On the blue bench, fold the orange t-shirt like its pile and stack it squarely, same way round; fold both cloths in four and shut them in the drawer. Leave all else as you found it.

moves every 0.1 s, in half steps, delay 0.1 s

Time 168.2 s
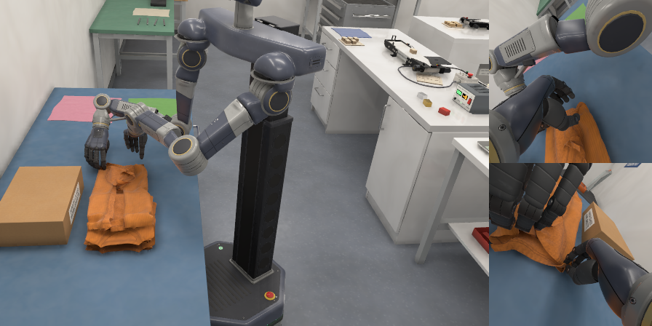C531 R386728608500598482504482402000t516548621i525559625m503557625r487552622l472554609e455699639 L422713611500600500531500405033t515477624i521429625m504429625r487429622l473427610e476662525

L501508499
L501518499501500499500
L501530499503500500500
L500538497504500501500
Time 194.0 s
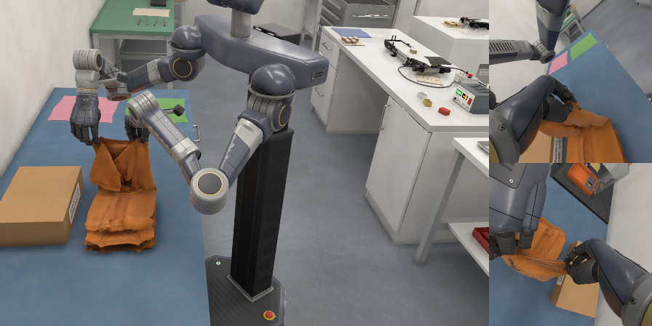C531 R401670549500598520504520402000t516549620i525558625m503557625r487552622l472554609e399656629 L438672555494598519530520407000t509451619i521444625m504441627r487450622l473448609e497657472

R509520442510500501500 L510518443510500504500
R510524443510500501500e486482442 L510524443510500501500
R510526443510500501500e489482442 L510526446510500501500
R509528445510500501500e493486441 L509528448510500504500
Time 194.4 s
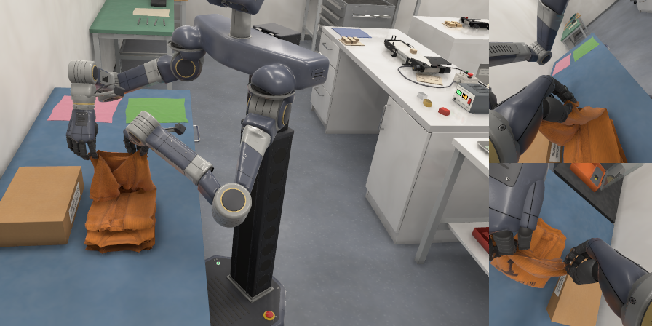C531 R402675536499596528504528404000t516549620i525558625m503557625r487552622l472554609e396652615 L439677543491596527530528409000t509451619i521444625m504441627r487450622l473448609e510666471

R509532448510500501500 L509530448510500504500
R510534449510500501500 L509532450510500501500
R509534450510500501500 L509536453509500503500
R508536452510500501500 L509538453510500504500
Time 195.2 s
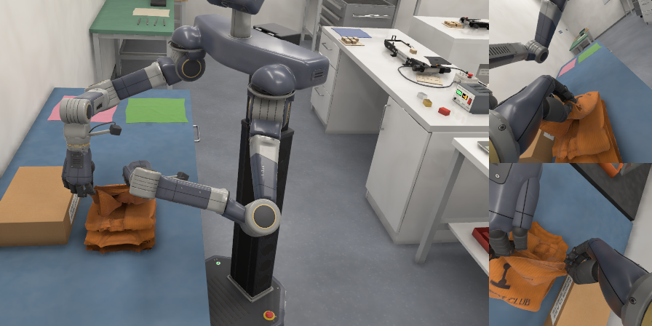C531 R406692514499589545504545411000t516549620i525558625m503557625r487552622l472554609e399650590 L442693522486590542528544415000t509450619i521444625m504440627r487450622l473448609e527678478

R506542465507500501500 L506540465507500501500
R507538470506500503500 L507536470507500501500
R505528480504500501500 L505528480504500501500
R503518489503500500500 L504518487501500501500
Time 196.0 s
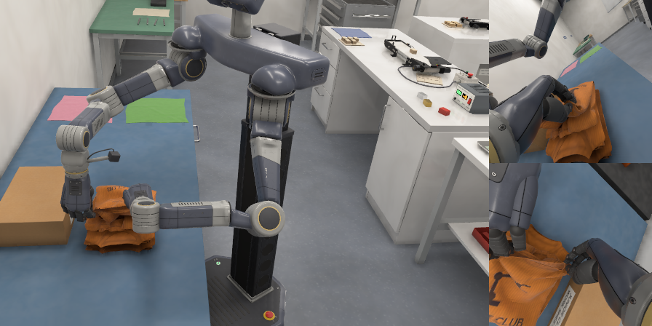C531 R407702506498587550503550414000t516549620i525558625m503557625r487552622l472554609e403651580 L443702514484587547527550418000t509450619i521444625m504440627r487450622l473448609e529680480

R501498501
hold
hold
R500498503 L500498503
hold
L500500503
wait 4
R503500497501500501500 L503500497503500500500
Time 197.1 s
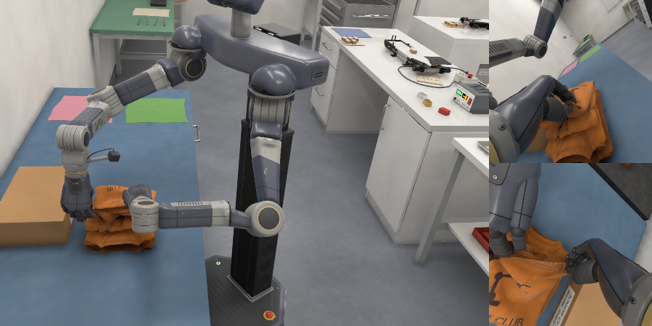C531 R407702506498587550503550414000t516549620i525558625m503557625r487552622l472554609e403651580 L443703514484587547527550418000t509450619i521444625m504440627r487450622l473448609e529680480

R503502489503500500500 L504502490
R502506480504500501500 L507506481504500501500
R502510477504502501500 L507510476506500503500
R504514479506500500500 L505512477506500503500
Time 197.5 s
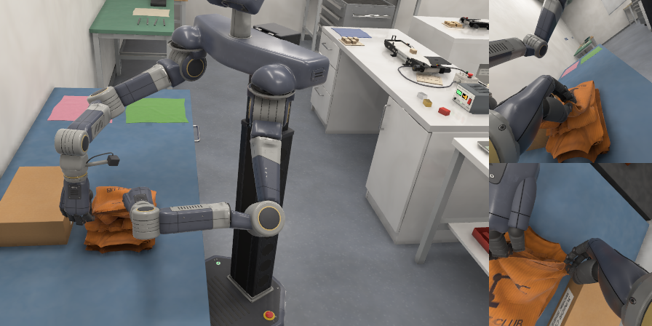C531 R407703502498585553503553415000t516549620i525558625m503557625r487552622l472554609e406649575 L444704510484585550526553419000t509450619i521444625m504440627r487450622l473448609e529680481

R504516482506500500500 L504514482504500501500
R504518484504500501500 L505518486504502501500
R503522489504500501500 L503520489504502501500
R501518493 L501516493504500501500
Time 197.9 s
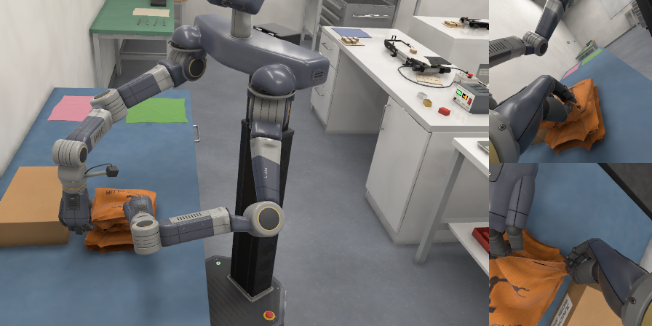C531 R408708498498582557503557418000t516549620i525558625m503557625r487552622l472554609e411649568 L445708506483583554525556421000t509450619i521444625m504440627r487450622l473448609e528680481

R501514496501500501500 L503512497
hold
hold
hold
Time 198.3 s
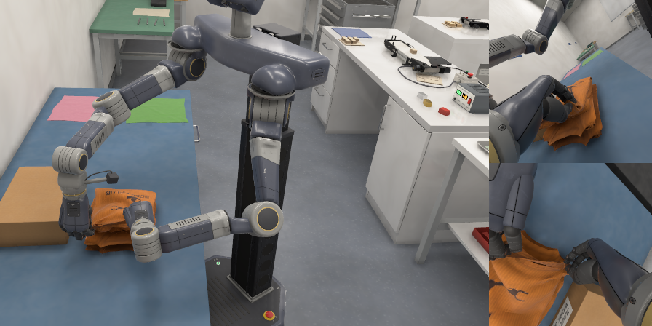C531 R408710498498582557502557418000t516549620i525558625m503557625r487552622l472554609e412649567 L445710506482582555525557422000t509450619i521444625m504440627r487450622l473448609e528681481

hold
L500500500
R501498504 L499498501
R502496507 L499494504e497494492
R502492513 L497492509
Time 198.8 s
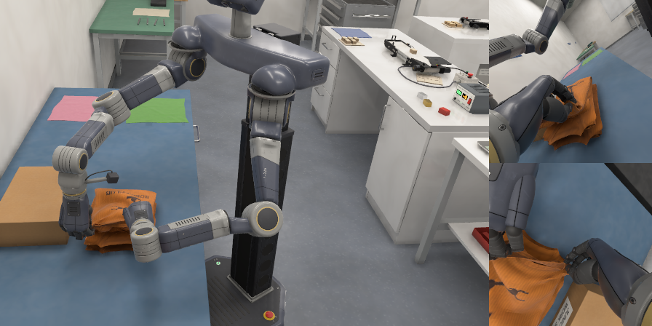C531 R408709498498582557502557418000t516549620i525558625m503557625r487552622l472554609e412649567 L445709506482582555525557422000t509450619i521444625m504440627r487450622l473448609e528680481

R503490520501500499500 L495492514
R503492523 L493492519
R500500523499500499500 L495498520
R499506521 L496506518
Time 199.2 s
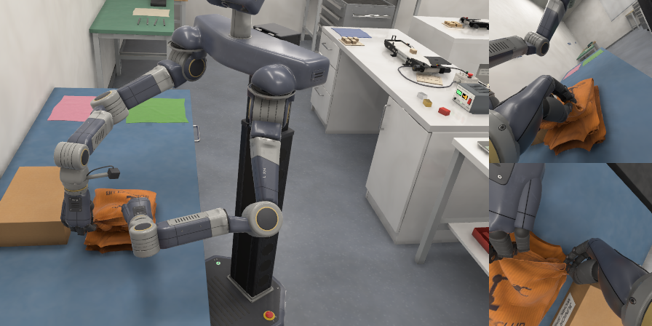C531 R408708502498582557503557418000t516549620i525558625m503557625r487552622l472554609e409651571 L443708509482582555525557422000t509450619i521444625m504440627r487450622l473448609e528681481

R500508517 L497510517
R499508513 L500508514
L502504507
hold
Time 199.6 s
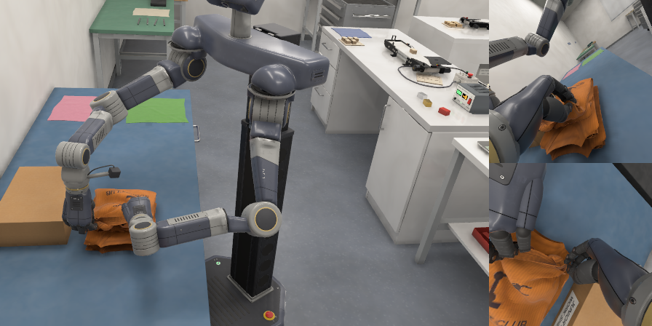C531 R408710504498582557503557418000t516549620i525558625m503557625r487552622l472554609e408652574 L443710511483582555525557422000t509450619i521444625m504440627r487450622l473448609e528682482

R501500501
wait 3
R501498504
hold
hold
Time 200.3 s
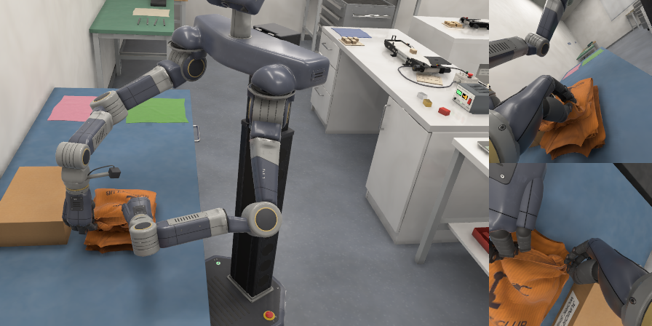C531 R408710504498582557503557418000t516549620i525558625m503557625r487552622l472554609e408652574 L443710511482582555525557422000t509450619i521444625m504440627r487450622l473448609e528682482

R500500503
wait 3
R501496501t504526484i495479491 Lt510476486i499522490m501515493
Rt502514493i496486495m501493497r500503500l500503500 L501496501t508488495i499514494m501510495r500496500l499497500
R501496499t500495501i497496498m501499499r500507500l500506500 Lt507506503i500503499m500503498r500492500l500495500
R501496499t500486504i497501500m501503500r500508500l500506500 L501496499t506515505i501497500m500500499r500492500l500493500
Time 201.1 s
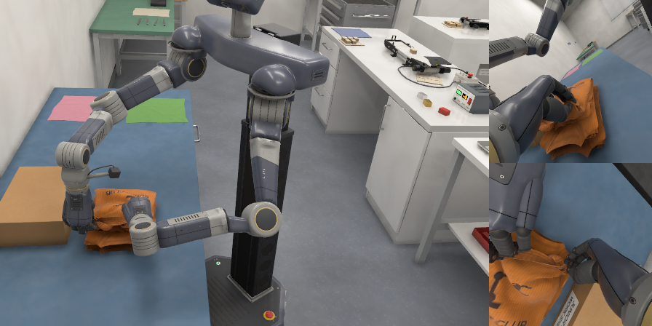C531 R408710504498582557503557418000t515548621i524558626m503557625r487553622l472555609e408652573 L443710511482582555525557422000t509451619i521444626m504440627r487448622l472447609e528682482

R501494499t500482504i497504500m501506500r500508500l500507500 L501496499t507520505i500494499m500498498r500491500l500491500
R503494500t500484503i498504500m500505500r500504500 L501496499t506516504i500495500m500498499r500496500
R503496500t500490501i499506500m500505500r500505500l500507500 L503496500t503514502i500493500m500495500r500494500l500493500
R503496500t500497500i500502500m500502500l500504500 L501496501t500505500i500496500m500496500r500495500l500495500
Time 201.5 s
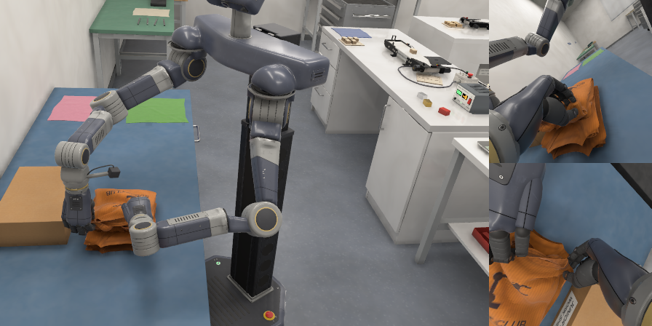C531 R408709503498582557503557418017t515531625i521562625m504562625r487561622l472563609e409652573 L443709510482582555525557422016t516470625i521438625m504439625r487439622l472437609e528682482

R501496499t500497500i500504500m500504500r500505500l500506500 L501496501i500496500m500495500r500494500l500494500
R501496499 L501496499
R501496501t500498500
L501498501t499500500
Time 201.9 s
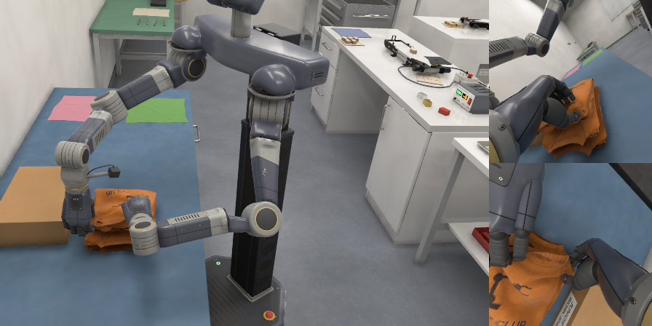C531 R408709502498582557503557418024t515527625i521566625m504566625r487566622l472569609e409651572 L443709509482582555525557422024t516473624i521434625m504434625r487433622l472431609e528681482

L501498504
hold
hold
hold
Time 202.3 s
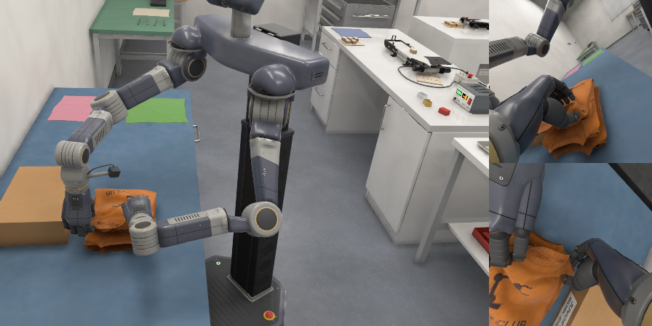C531 R408708503498582557503557418025t515527625i521566625m504567625r487567622l472570609e409651572 L443709510482582555525557422025t515474624i521434625m504434625r487432622l472431609e528681482

R501488496497500500500i500501500m500501500r500501500 L501488496497500500500i500499500m500499500
R501476490494500500500t500498500i500502500m500502500r500503500l500502500 L503474489493500499500t500502500i500498500m500498500r500498500l500498500
R501460487489500500500i500502500m500502500 L507460481489498497500i500498500e505476474
R500448489483502500500 L510450479484496496500
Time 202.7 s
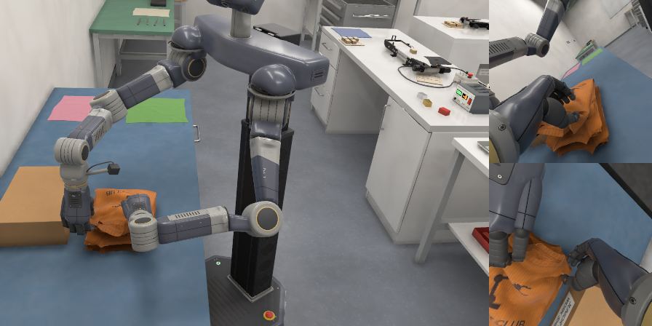C531 R408704500498585553503553415028t515526625i521568625m504568625r487569622l472571609e408650572 L444704507483585550526553419028t515475625i521432625m504432625r487431622l472429609e529679479

R497444497479506502500 L514444483483494495500
R496444510479510502500e472494540 L518442487483490492500
R496444518477510500500 L522444491483488492500
R495444526477510500500 L528444494483488492500
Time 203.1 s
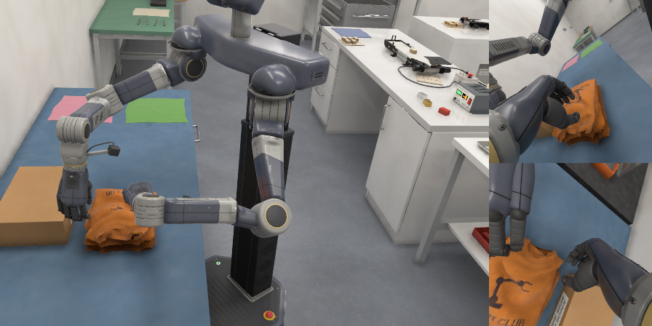C531 R407692500500592538497538408029t515525625i521568625m504569625r487570622l472571609e402649581 L448692502485592537535540415029t515476625i521432625m504432625r487431622l472429609e533674474

R494446535477512500500 L537444497483488492500e531474482
R494448541480512500500 L541448501484488493500e535474484
R494458538483508500500 L534460505487490496500
R495472531489506500500 L524472504491494497500
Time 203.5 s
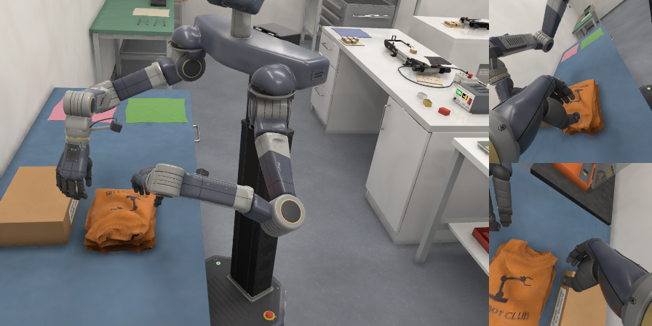C531 R406681507502597523489523403029t515525625i521568625m504569625r487570622l472571609e398651594 L456681501486596524544528415029t515476625i521431625m504432625r487431622l472429609e541669471

R497486517 L513486501
L504496501499500499500
hold
hold
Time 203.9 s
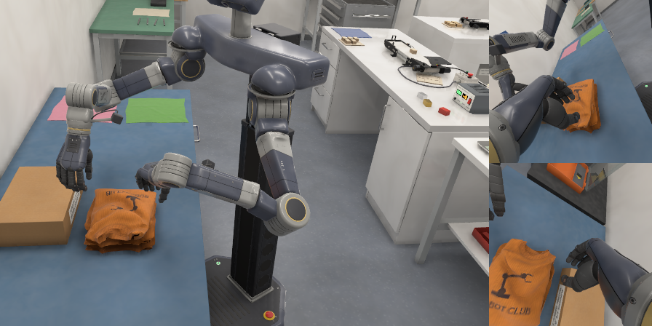C531 R405679509502598521488521403029t515525625i521568625m504569625r487570622l472571609e398652596 L457679501487597522545526415029t515476625i521431625m504432625r487431622l472429609e542668471

Li500499500
Lt515494500i500489501m500494502r500499500
Lt539476492i502464497m500478504r499488502l499496500
Lt550456477i504445486m500445498r498460499l494481497
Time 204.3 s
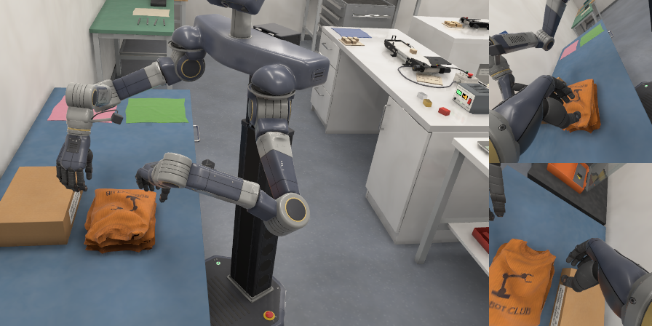C531 R405679509502598521488521403029t515525625i521568625m504569625r487570622l472571609e398652596 L457679501487597522545526415033t531469624i522418626m504424627r487428622l472428609e542668471

Lt537442462i505440473m501430482r497444490l491467490
Lt504440455i503463478m501442475r496440474l490459481
Lt487459469i501485488m501471481l494471483
Lt486482487i501495494m500490491
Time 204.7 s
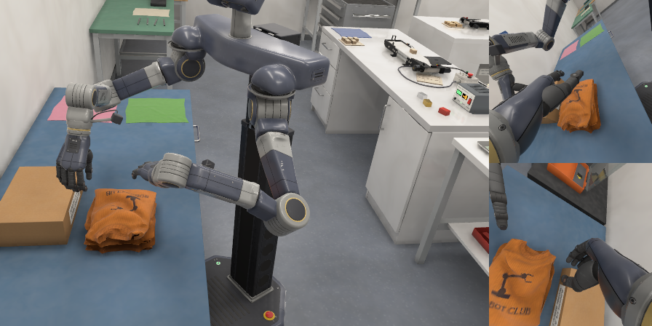C531 R405679509502598521488521403029t515525625i521568625m504569625r487570622l472571609e398652596 L457679501487597523545526415029t564401576i526362602m504352607r483360603l461386593e542668471

Lt492495499i501495495m500495495r500495494l499492492
R500498506 L500500503m500496496
R499498516497502500500 L492504506503502500500t496499501r500499499l499496496
R498496531496504501500 L482510513504504501500t500500499
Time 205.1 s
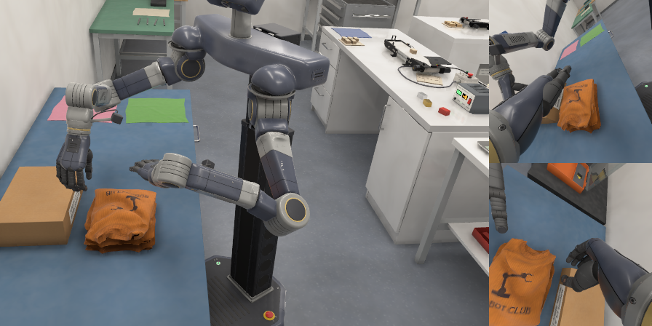C531 R405679510502598521487521403029t515525625i521568625m504569625r487570622l472571609e397652597 L456680502487596524545527415030t555396575i527356597m504346602r482355597l460378586e541668471

R495494551496508501500 L468518522507506501500t500500499
R491494569493512502500i500501500m500501500 L458524526510510504500t501500499
R489494581490514502500e504524579 L451530531511512505500
R490492588492516503500 L450532532513512504500
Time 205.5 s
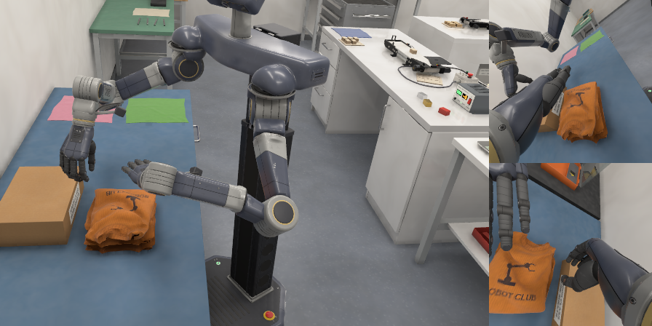C531 R403678524502599515479515403030t515525625i521569625m504569625r487570622l472571609e398657611 L447685507487594532538534414030t556396574i527356597m504346602r482355597l460377585e532671472

R490494591492516503500 L452534532513512504500e452508507
R490496591492516503500t500499500l500501500 L455534529513512507500e453506508
R492496589492516503500 L459534528513512507500
R490496588493514502500 L464534526514512505500
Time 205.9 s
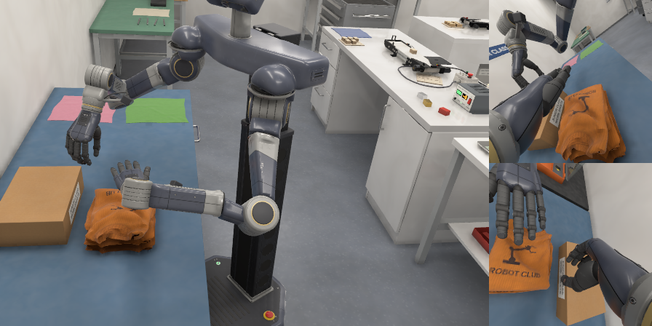C531 R401677544501600507466507406030t515524625i521569625m504570625r487570622l472572609e404665631 L437693514487590542528544415030t556396574i527356597m504346602r482355597l460377585e522673474

R490498588493514502500 L469534523514512505500
R490500588492516503500r500501500e562532574 L475534523513512504500
R490500588493516502500 L482532522510508504500
R493498588497516500500 L489532520506506503500
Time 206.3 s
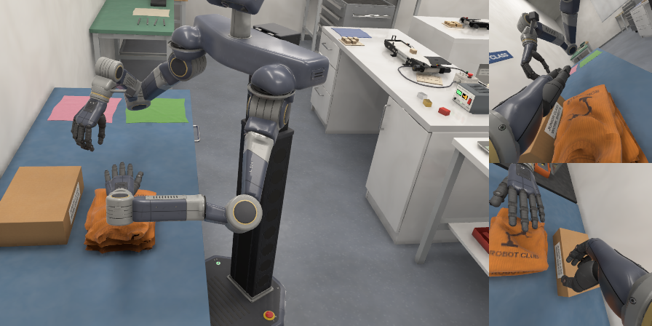C531 R398677563500600500455500411031t515524625i521569625m504570625r487570622l472572609e419673647 L431700519489585552519553418030t556396574i527356597m504346602r482355597l460377585e513675478

R497500586500516500500 L492532520
R497502586500514500500 L492532520
R500504586500514500500 L492532517
R503506586501516499500e574516530 L493532516
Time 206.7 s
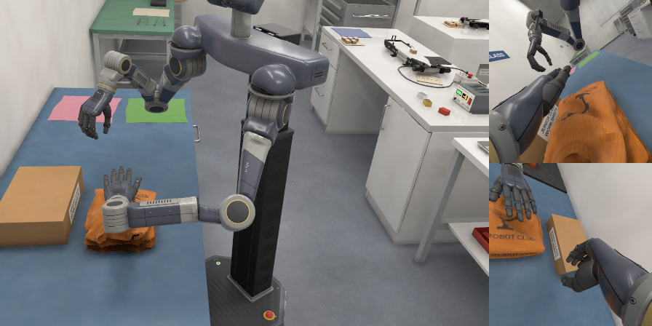C531 R397677583500600499445499417031t515524625i521569625m504570625r487571622l472572609e435679656 L428708524489584553518554418030t556396574i527356597m504346602r482355597l460377585e510677481

R506506586501516499500e574514524 L495532517
R507506588501516501500e575522509 L496532516
R510508588501516501500e567538476 L497532514
R510508585503514500500e548554435 L497532511
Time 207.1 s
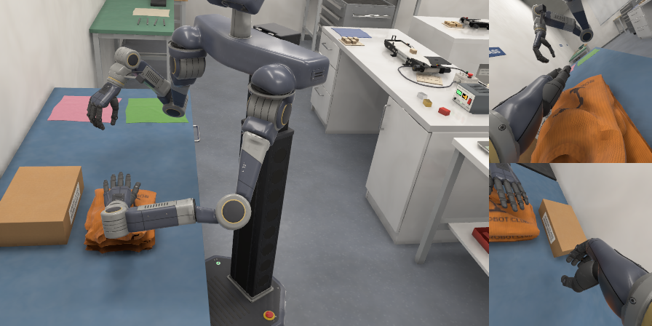C531 R398679602499600499434499424031t515524625i521569625m504570625r487571622l472572609e453685657 L427715527489584553518554418030t556396574i527356597m504346602r482355597l460377585e508679483

R510510579501514499500e528550422 L499528510
R511510569501512499500e516534437 L499524507
R509508554501510499500e506520462 L500518506
R506506537501506499500e501510479 L501512504
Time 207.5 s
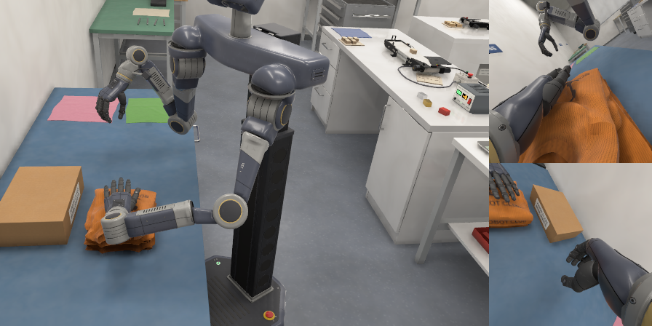C531 R400681617499600499428499431031t515524625i521569625m504570625r487571622l472572609e458693642 L426721529489584553518554418030t556396574i527356597m504346602r482355597l460377585e507680485

R505502518
hold
hold
R503500500
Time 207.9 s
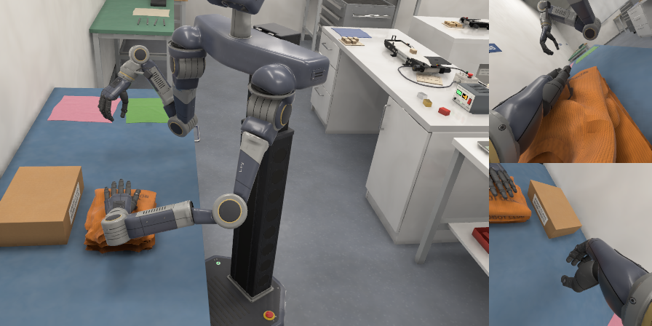C531 R400682620500600499427499432031t515524625i521569625m504570625r487571622l472572609e458694642 L426722529489584553518554418030t556396574i527356597m504346602r482355597l460377585e507680486

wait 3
R501498499
R503498497
L501498499
hold
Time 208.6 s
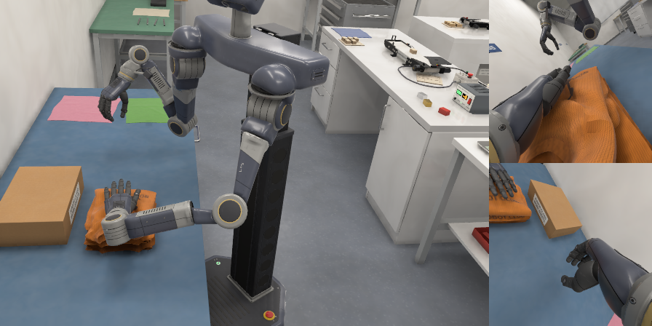C531 R400682620500600500427500432031t515524625i521569625m504570625r487571622l472572609e458694641 L426722529489584553518554418030t556396574i527356597m504346602r482355597l460377585e507680486

L503500500
hold
L503502500
L503506500
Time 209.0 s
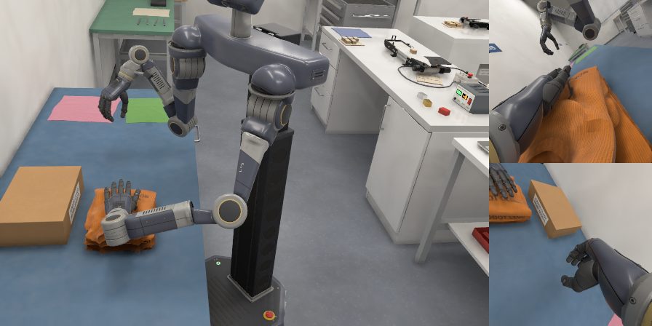C531 R400682620500600499427500432031t515524625i521569625m504570625r487571622l472572609e458694641 L426722529489584553518554418030t556396574i527356597m504346602r482355597l460377585e507680486

L501508501
L501508501
L503510503
L503510503
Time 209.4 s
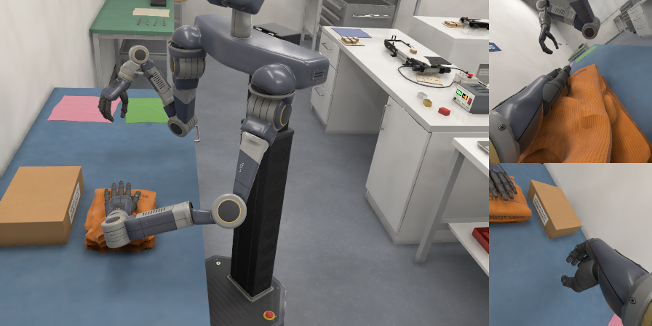C531 R400682620500600499427500432031t515524625i521569625m504570625r487571622l472572609e458694641 L426724529489584553518554418030t556396574i527356597m504346602r482355597l460377585e507680486

L501510501
L501510501
L501510501
L501508501e496496499
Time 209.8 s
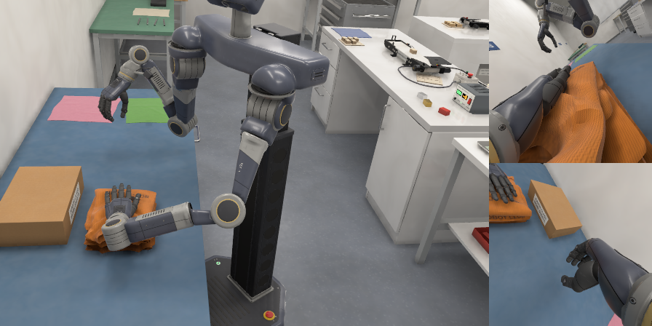C531 R400682620500600499427500432031t515524625i521569625m504570625r487571622l472572609e458694641 L426727529489584553518554418030t556396574i527356597m504346602r482355597l460377585e506681487

L503508503e497496497
L503510500
L501510501
L501510501
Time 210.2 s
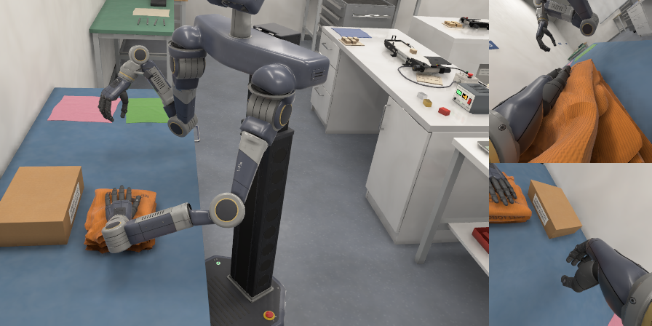C531 R400682620500600499427500432031t515524625i521569625m504570625r487571622l472572609e458694641 L426729530489584553518554418030t556396574i527356597m504346602r482355597l460377585e505680487

L503510503
L503510503
L501510501
L501510501
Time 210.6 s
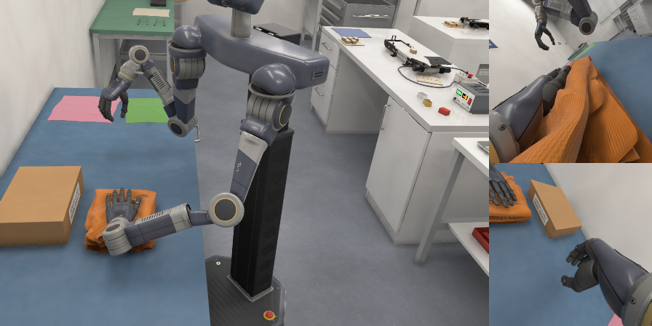C531 R400682620500600499427500432031t515524625i521569625m504570625r487571622l472572609e458694641 L426731530489584553518554418030t556396574i527356597m504346602r482355597l460377585e504681488

L501510501
L501510501
L503512503
L503512503
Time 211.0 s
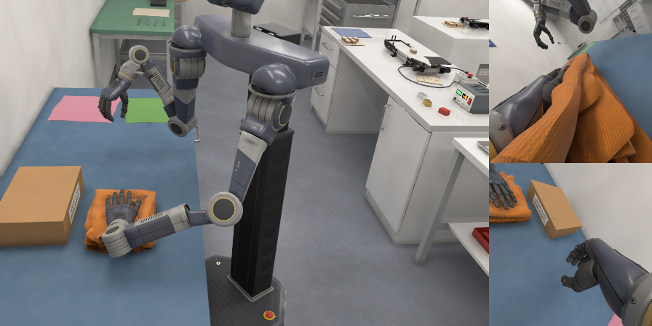C531 R400682620500600499427500432031t515524625i521569625m504570625r487571622l472572609e458694641 L426733530489584553518554418029t555396574i527356597m504346602r482355597l460377585e504681489

L503514503t500500501
L503498500
hold
hold
